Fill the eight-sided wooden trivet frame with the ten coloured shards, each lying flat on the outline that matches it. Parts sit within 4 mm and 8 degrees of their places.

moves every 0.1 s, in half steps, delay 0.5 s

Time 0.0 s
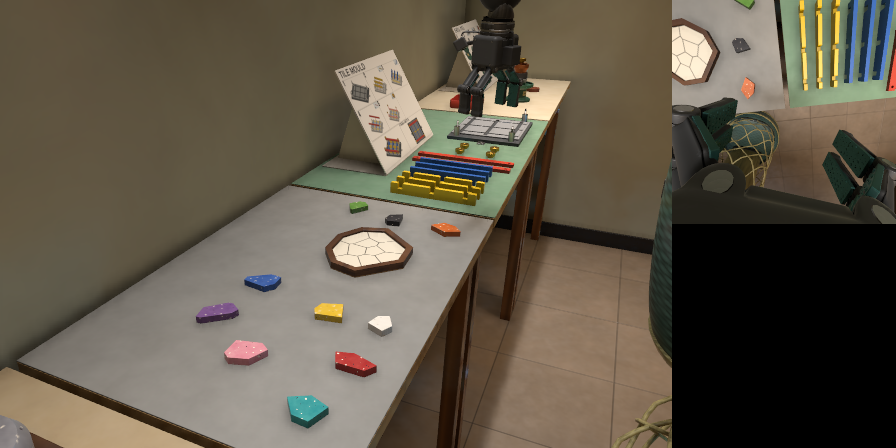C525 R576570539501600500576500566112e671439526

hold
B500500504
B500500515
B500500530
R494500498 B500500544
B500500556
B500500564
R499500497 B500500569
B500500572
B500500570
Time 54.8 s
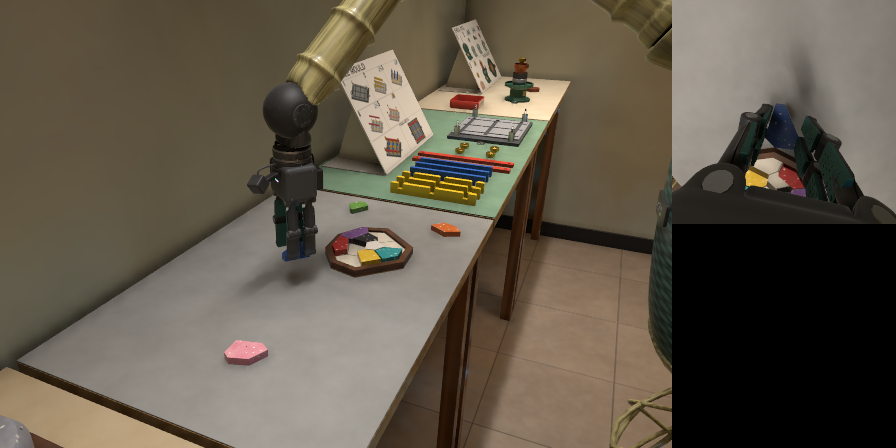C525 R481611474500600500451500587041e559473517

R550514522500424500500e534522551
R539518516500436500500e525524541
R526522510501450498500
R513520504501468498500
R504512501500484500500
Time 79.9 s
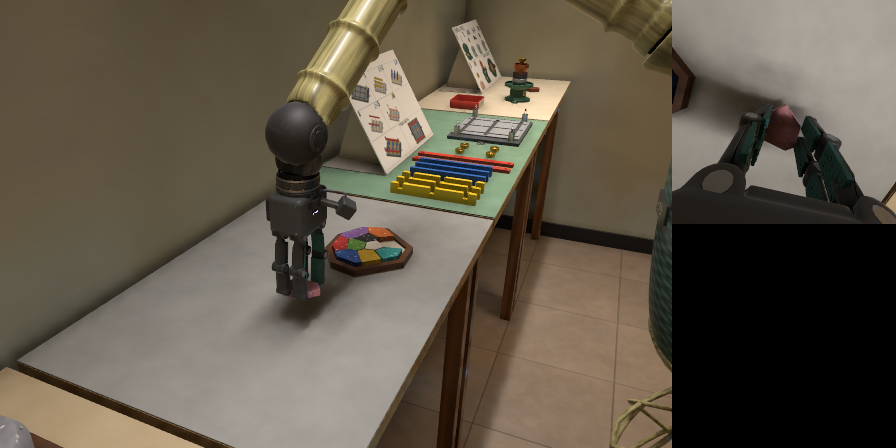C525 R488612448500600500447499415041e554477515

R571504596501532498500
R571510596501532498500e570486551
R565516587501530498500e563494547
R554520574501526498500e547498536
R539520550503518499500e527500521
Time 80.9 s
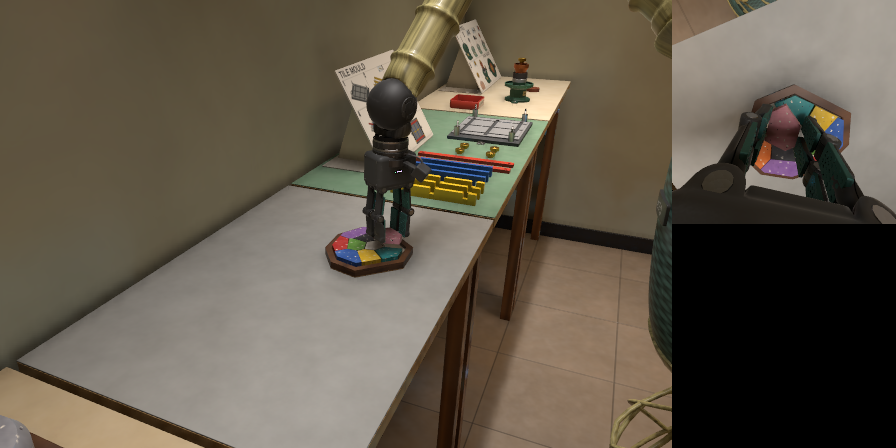C525 R523615495500600499411500455041e588466541

hold
hold
hold
R499502502
R499504504502502501500
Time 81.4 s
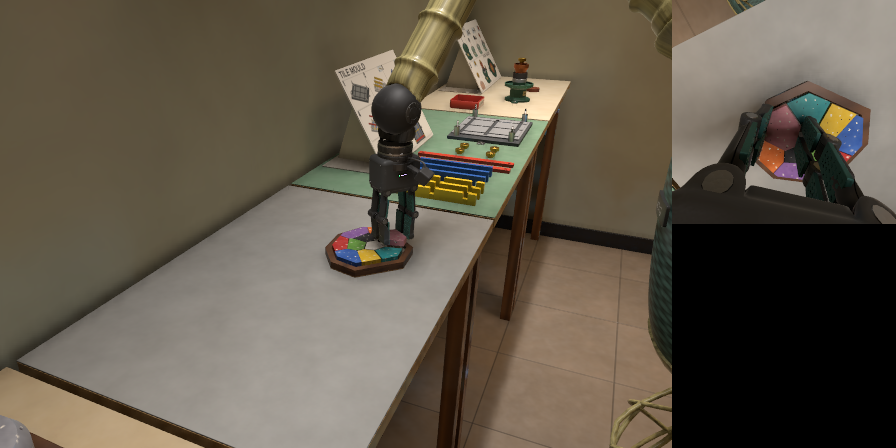C525 R525617498501600500410501457041e589467542

R497504503
R498502499
R500504500
R500506500
R500508500
R501506498
R501504498
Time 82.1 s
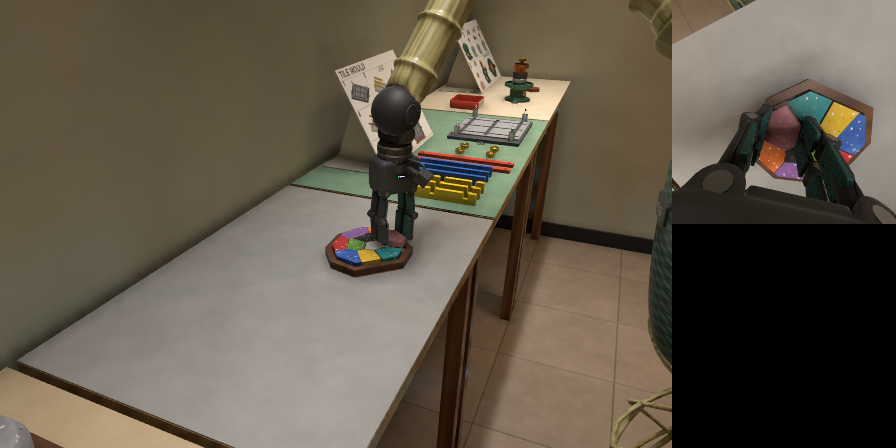C525 R524618498501600501409501458041e588467541

R500502500
hold
hold
hold
R501500498500500500510
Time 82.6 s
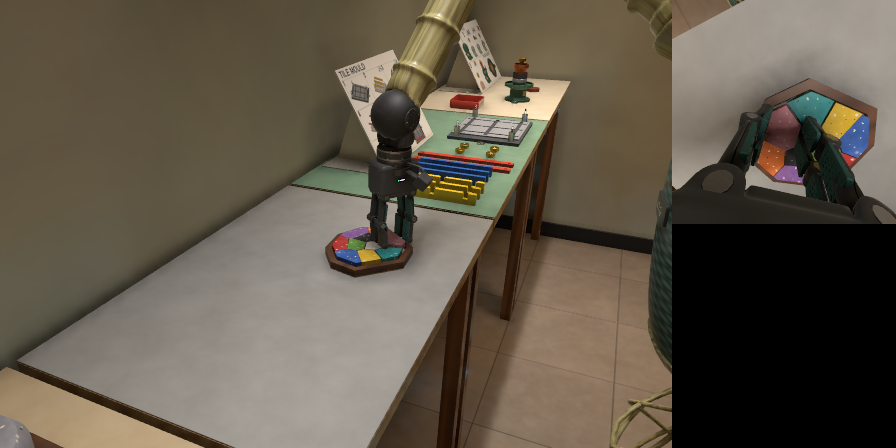C525 R524620498501600500409501458041e587468541

R501500498500500500508
hold
hold
R500494500
R500484500
R501474498
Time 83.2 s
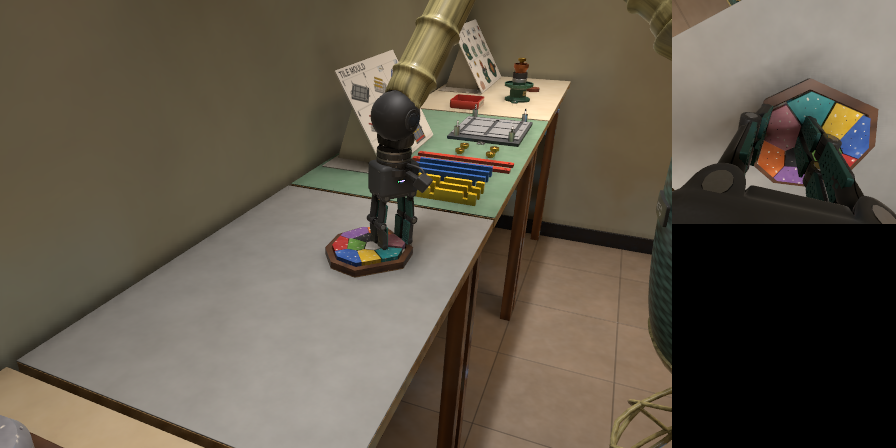C525 R524620498501600500409501458045e586468541

R499470497
R493460489500500500540
R484440476500500500540e524478497
R477430466500500500540
R475438461500500500538
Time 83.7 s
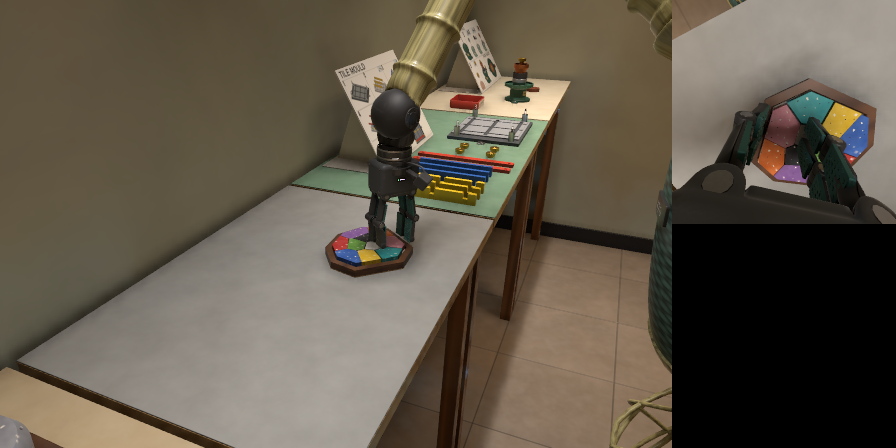C525 R524619498501600500409501458049e588467541

R477454468
R485470481
R495482494
hold
hold
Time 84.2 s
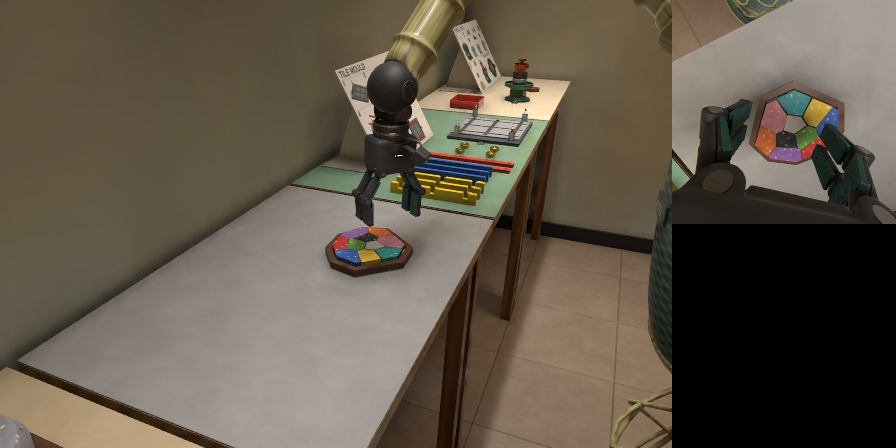C525 R521605494500600500409500458094e593461540

hold
R499500497
hold
hold
R500500500
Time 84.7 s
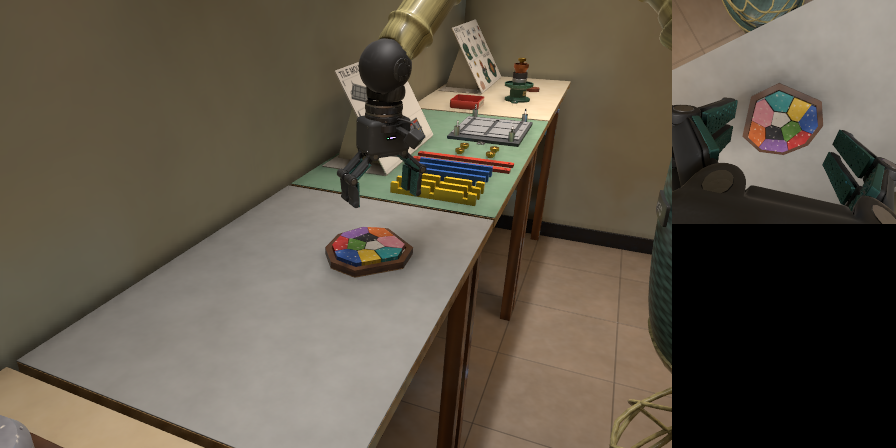C525 R518597489500600500409500458112e594458537

hold
hold
hold
hold
hold
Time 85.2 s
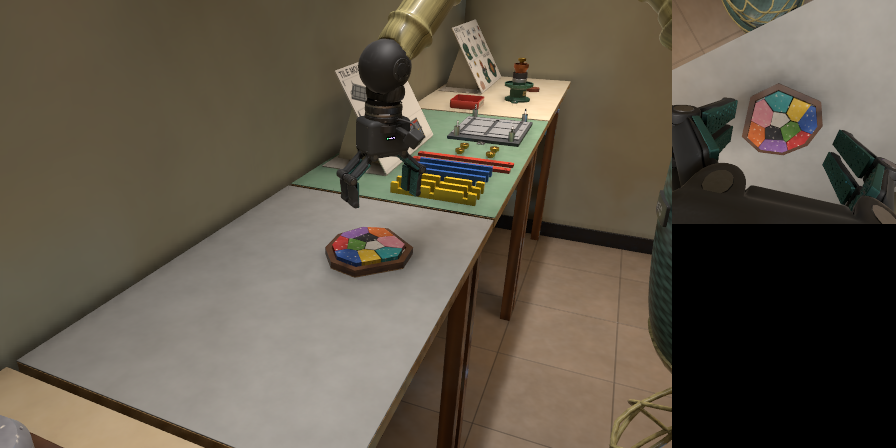C525 R518597489500600500409500458112e594458537

hold
hold
hold
hold
hold
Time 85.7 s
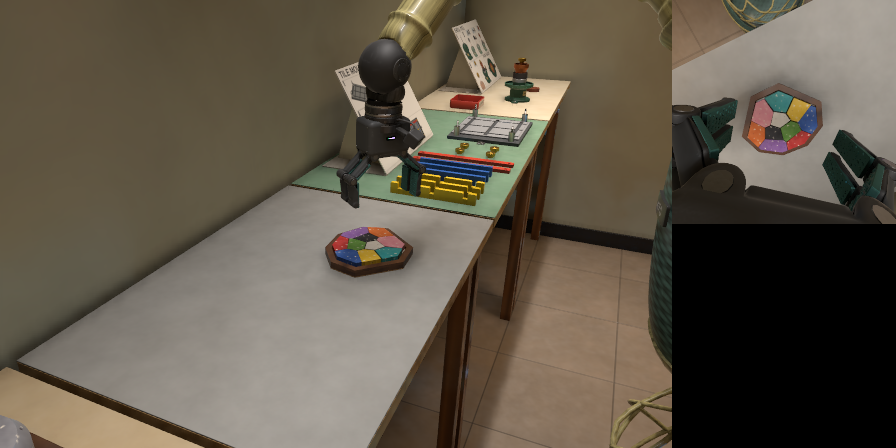C525 R518597489500600500409500458112e594458537

done
